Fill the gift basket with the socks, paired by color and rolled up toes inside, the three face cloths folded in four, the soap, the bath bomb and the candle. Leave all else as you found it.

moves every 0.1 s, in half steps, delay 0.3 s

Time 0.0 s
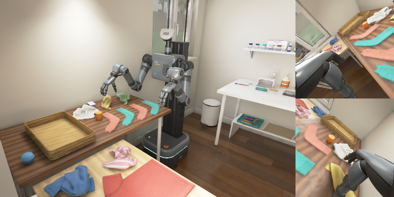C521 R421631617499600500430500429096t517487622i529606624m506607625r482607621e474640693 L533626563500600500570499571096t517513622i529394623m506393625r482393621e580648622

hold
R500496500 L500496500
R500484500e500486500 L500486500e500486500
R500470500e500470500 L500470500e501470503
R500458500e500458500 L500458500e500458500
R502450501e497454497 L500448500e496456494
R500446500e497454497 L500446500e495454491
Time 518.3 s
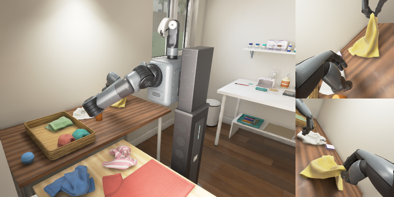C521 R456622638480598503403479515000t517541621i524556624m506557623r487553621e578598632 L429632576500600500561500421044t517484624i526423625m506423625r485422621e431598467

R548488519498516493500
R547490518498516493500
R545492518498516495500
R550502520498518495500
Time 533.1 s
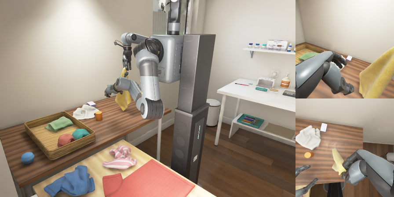C521 R461574595518573434482569570000t516541621i524555623m506556623r487553621e542538639 L445610556516567573598500479064t517493624i527413625m506412625r484412621e503586437

R514500503501470503500 L492500503500510500500i500501500
R516498502501470503500 L492498503500510500500t500501500r500501500
R516498502502470501500e505480504 L494500504500510500500t499500500m500501500
R514500501502468501500e504468506 L494500504500510500500m500501500
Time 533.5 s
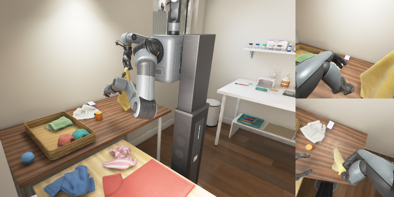C521 R464574596530573439468568566000t516541621i524555623m506556623r487553621e543538639 L443610557520567571596500473064t517493624i527413625m506413625r484413621e497585435

R514500501500468500500e505476504 L492500503500510500500t500496500i500502500m500501500e461486491
R514498503500470500500 L491498505500510500500t500499500i500501500r500501500e460480493
R509498506502468501500 L491498507502510501500t500497500i500502500m500501500
R506502507502466501500 L493502508502510501500t500501500i500501500
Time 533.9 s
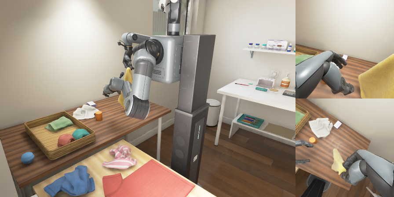C521 R468574596545574450451567555000t516541621i524555624m506556623r487553621e544533640 L442610558527567569594499465062t517493624i527414625m506414625r484413621e486583432

R501500509499466502500 L492500510500510500500i500501500
R499500508499466502500 L492502510501512498500t500501500
R500500506499466502500 L492500510503512499500
R502500507502466501500 L492500510502510501500r500501500
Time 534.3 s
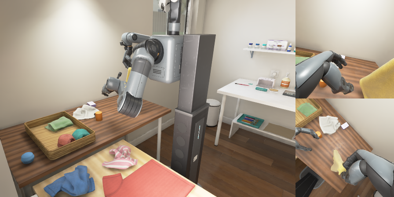C521 R470574598554575461440566544000t516541621i524555624m506556623r487553621e543533640 L440610559531566568591500458060t517491624i527415625m506414625r484414621e481580432

R503500508502466501500 L492502510500510500500t500496500i500502500m500501500
R502498507499468502500 L494500510501510498500t500499500i500499500
R500498504499480502500 Li500499500
L497500501i500499500
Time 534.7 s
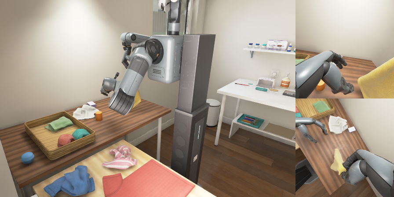C521 R470574600562575477430566527000t516541621i524556624m506556623r487553621e542533639 L439611561537566566587500451060t517492624i527416625m506414625r484415621e472577432

R503500499
hold
hold
hold
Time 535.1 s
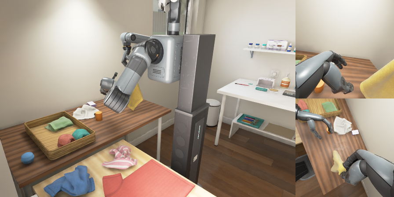C521 R470574601563576484426565518000t516541621i524556624m506556623r487553621e541533639 L438611562540565565585499448059t517491624i527415625m506415625r484415621e467575433

hold
R501500503500486500500 L499500504502506501500
R502500507499470502500 L497500507502510501500r500501500
R502500507499466502500 L494502510500512500500i500501500m500501500
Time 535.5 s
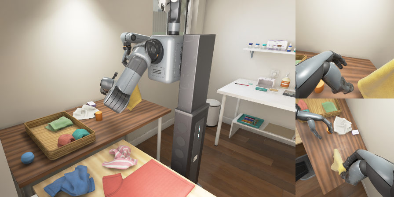C521 R470574601563576484427565519000t516541621i524556624m506556623r487553621e542533639 L438611562540565565585499448059t517491624i527415625m506415625r484415621e467575433

R502500507499466502500 L491502512500512500500i500501500
R499500508500464500500 L491502512503510499500t500496500i500502500m500501500
R497500507501464498500 L496502511503510499500t500499500i500501500r500501500
R495500507503466499500 L496502511500510500500t500497500i500502500m500502500
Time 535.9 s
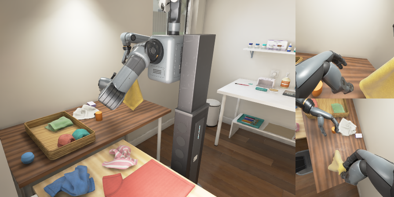C521 R471574603565576497424565503000t516541621i524556624m506556623r487553621e541533639 L437611564544565562581500442058t517491624i527416625m506416625r484416621e461572433

R495498507500466500500 L495504513500510500500t500500499i500501500m500501500
R495498507500466500500 L495504513501510498500t500501500
R495500507501466498500e491492496 L495504513501510498500t500501500r500501500
R495500507501466498500e492478499 L495502513501510498500
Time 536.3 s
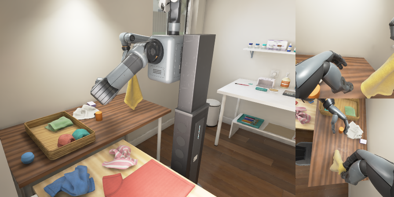C521 R470574605563576516427565481000t516541621i524556624m506556623r487553621e539533638 L436612567550564559576500435054t517488624i527418625m506417625r484416621e452566437

R497500507501466498500e497470501 L496502511503510499500
R497500507501466498500e496482499 L496504511503510499500e482488508
R497498507500466500500 L495502513500510500500t500499500e466464525
R497502507500466500500 L499504514500510500500m500501500e456454530
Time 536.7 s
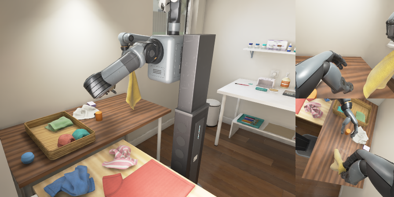C521 R469574608558575533435566463000t516541621i524556624m506556623r487553621e537530638 L435613569555562555571500430055t517489624i527418625m506417625r484417621e444561440

R496500509501466498500 L492502514500510500500r500501500e459456529
R497500507501466498500 L495504513501508498500i500501500e467466528
R499500504501468498500 L496504511501506498500
R499500504503470499500 L497502512501506498500
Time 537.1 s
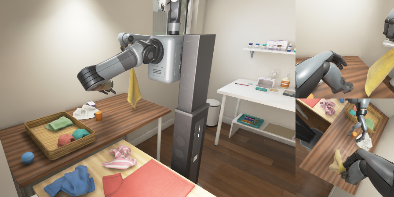C521 R468574610549574545445567450000t516541621i524556624m506556623r487553621e537528637 L435613572559562552566500425055t517489624i527418625m506417625r484417621e438555444

R499500504502468501500 L499502513501506498500e476474529
R499500504502468501500 L496504511500506500500t500499500m500501500e481482527
R500500506503470499500 L497502512501508498500t500499500r500501500e484488524
R500498506501470498500 L499500514501508498500t500496500i500503500m500502500
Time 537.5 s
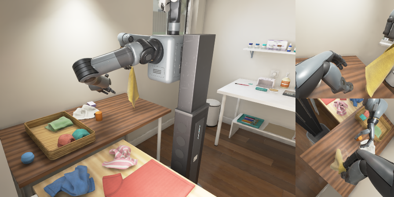C521 R466574611537573557459568439000t517541621i524556624m506556623r487553621e536528637 L434614574562560550562500422054t517489624i527418625m506418625r484418621e431548451

R498500506501468498500 L500502515501506498500t500499500i500501500m500501500
R499500504502468501500 L500506511501506498500
R500500504502468501500 L499502513503506499500r500501500
R500500506503468499500 L499502513501506498500
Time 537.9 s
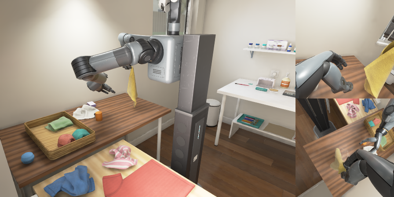C521 R465574613521572566478569431000t517541621i524556624m506556623r487553621e537528637 L433615578566559546558500418050t517486624i527420625m506419625r484419621e428547456

R500500506503468499500 L497502514501506498500
R498500506501470498500 L497504514501508498500
R498500506500472500500 L497504512
R500500504500482500500 L500502506500504500500
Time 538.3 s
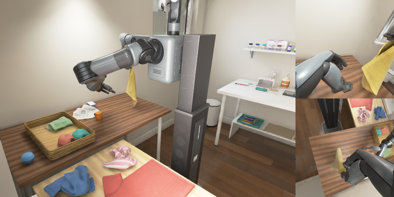C521 R465574614507571570493570429000t517541621i524556624m506556623r487553621e538528638 L433615580568558544554500416051t517487624i527420625m506419625r484419621e429552457

hold
hold
L500500500i500501500
hold
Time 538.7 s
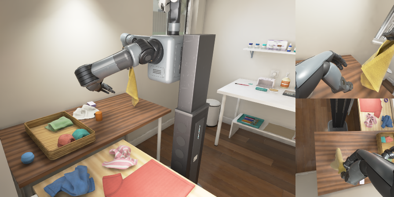C521 R464574615495571570505570429000t517541621i524556624m506556623r487553621e540528638 L433616582570558541551500414051t517487624i527420625m506419625r484420621e429556460

hold
hold
R500498500
hold
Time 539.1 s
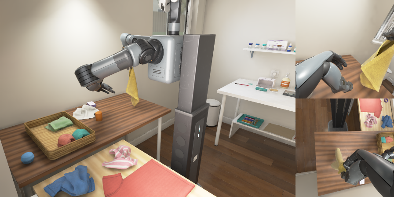C521 R464574615496571570505570429000t517541621i524556624m506556623r487553621e540528638 L433616582570558541551500414051t517487624i527420625m506419625r484420621e429556460

hold
hold
hold
hold
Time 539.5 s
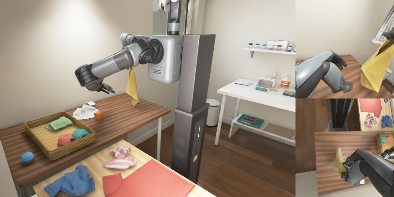C521 R464574615496571570505570429000t517541621i524556624m506556623r487553621e540528638 L433616582570558541551500414050t517487624i527420625m506419625r484420621e429556460

hold
hold
hold
hold
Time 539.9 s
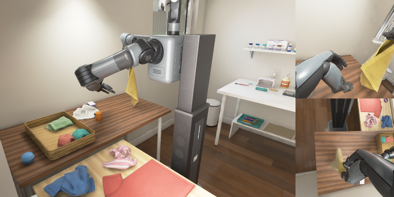C521 R464574615496571570505570429000t517541621i524556624m506556623r487553621e539528638 L433616582570558541551500414050t517487624i527420625m506419625r484420621e429556460

hold
hold
hold
hold
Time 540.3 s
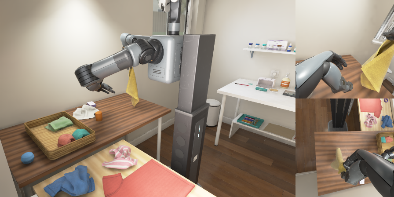C521 R464574615496571570505570429000t517541621i524556624m506556623r487553621e539528638 L433616582570558541551500414050t517487624i527420625m506419625r484420621e429556460

R502500501502488501500 L503502520504504495500t500499500m500501500r500501500
R503500499502476501500 L504506540506510491500t500498500i500501500m500502500r500502500
R502500501500474500500 L505508547506512490500t500496500i500502500
R502500501500474500500 L504508549506512490500t500498500
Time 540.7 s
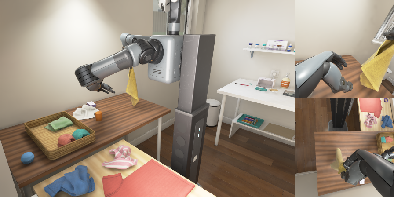C521 R464574615495571570505571429000t517541621i524556624m506556623r487553621e540528638 L433616582571557541551500414050t517487624i527420625m506419625r484420621e429556460

R504500501500474500500 L507508548505512487500t500497500i500502500m500502500
R504500500500476500500 L508508546504510489500t500499500i500501500m500501500r500501500
R503498499500480500500 L514510540506510491500
R502498501500484500500 L523508535505508493500m500501500r500502500
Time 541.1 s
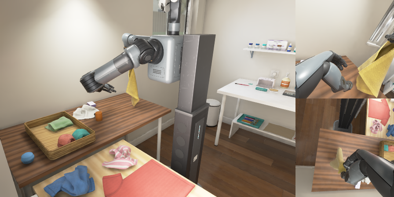C521 R464574615481570568519571432000t517541621i524556624m506556623r487553621e542528639 L434618593579549537542500409046t517484624i526422625m506421625r485421621e431566470

R502500501500488500500 L529510531503508493500i500501500
R502500501500490500500 L527510530501508492500r500502500
R500500500500490500500 L526510532503508493500t500496500i500503500m500502500e507510542
R500500500500488500500e506492502 L527510534503506493500t500498500i500502500
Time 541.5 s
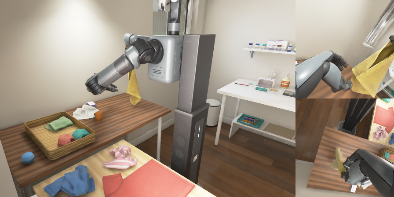C521 R464574615472570565528571436000t517541621i524556624m506556623r487553621e544528640 L438619601585542533536501407044t517483624i526423625m506423625r485423621e433573481

R502500501500488500500 L528510533503506493500t500496500i500502500r500501500
R502500501500490500500 L525508529502508494500t500501500i500500499
R503500499500494500500 L517506517t500501500i500499500
L506502507501502498500i500499500
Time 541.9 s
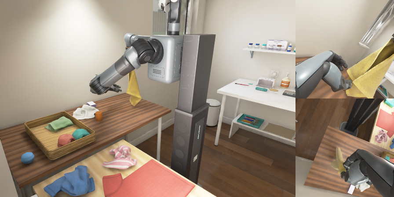C521 R464574615465570562534571439000t517541621i524556624m506556623r487553621e546527640 L445622609589536528530500405039t517481624i526425625m506425625r485424621e436576493

hold
hold
hold
hold
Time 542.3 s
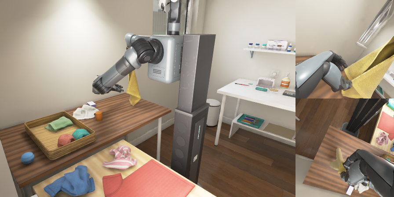C521 R464574615464570561536571440000t517541621i524556624m506556623r487553621e546527641 L447622611591534526527501404040t517482624i526424625m506425625r485425621e438577496

hold
hold
hold
hold
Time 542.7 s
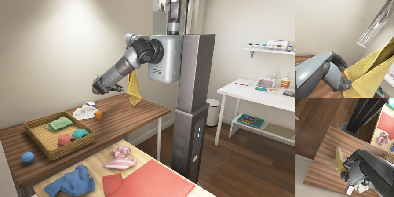C521 R464574615464570561536571440000t517541621i524556624m506556623r487553621e546527641 L447622611591534526527501404040t517482624i526424625m506425625r485425621e438577496

hold
hold
hold
hold
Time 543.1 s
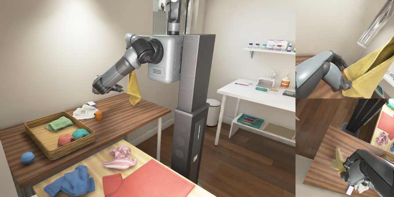C521 R464574615464570561536571440000t517541621i524556624m506556623r487553621e546527641 L447622611591534526527501404040t517482624i526424625m506425625r485425621e438577496

hold
hold
hold
hold
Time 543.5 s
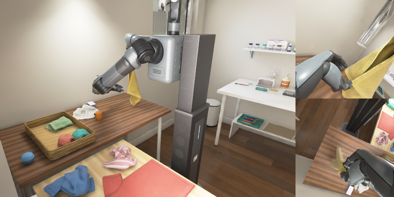C521 R464574615464570561536571440000t517541621i524556624m506556623r487553621e546527641 L447622611591534526527501404040t517482624i526424625m506425625r485425621e438577496

hold
hold
hold
hold
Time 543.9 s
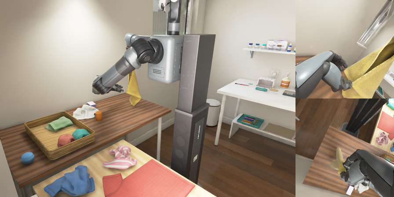C521 R464574615464570561536571440000t517541621i524556624m506556623r487553621e546527641 L447622611591534526527501404040t517482624i526424625m506425625r485425621e438577496

hold
hold
hold
hold
hold
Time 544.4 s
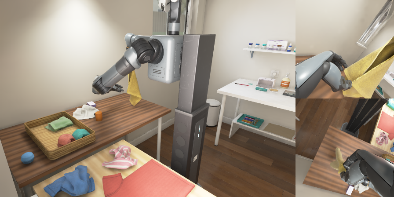C521 R464574615464570561536571440000t517541621i524556624m506556623r487553621e546527641 L447622611591534526527501404040t517482624i526424625m506425625r485425621e438577496

hold
hold
hold
hold
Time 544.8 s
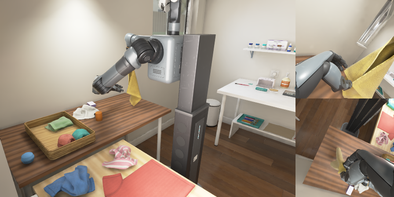C521 R464574615464570561536571440000t517541621i524556624m506556623r487553621e546527641 L447622611591534526527501404040t517482624i526424625m506425625r485425621e438577496

hold
hold
hold
hold
